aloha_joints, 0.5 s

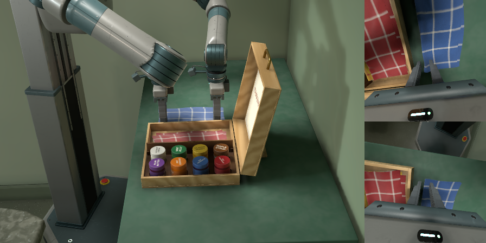R joints 68 20 -120 124 -130 73 -78, 337 -65 815, 0 0 -100, -23 97 0, 27. L joints 66 11 -101 88 66 -74 96, 528 -24 816, 0 0 -100, -23 97 0, 27. Torso joints 848. Base. Camera 811 -1515 1751, -23 82 -52, 97 24 -5
[1.144, 0.196, -1.768, 1.541, 1.144, -1.295, 1.675, 0.21, 1.183, 0.356, -2.098, 2.157, -2.271, 1.280, -1.360, 0.21, 0.848, 0.000, 0.000, 0.000]

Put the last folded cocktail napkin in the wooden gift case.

[1.139, 0.201, -1.770, 1.540, 1.141, -1.292, 1.671, 0.15, 1.178, 0.351, -2.098, 2.145, -2.271, 1.273, -1.365, 0.14, 0.847, 0.000, 0.000, 0.000]
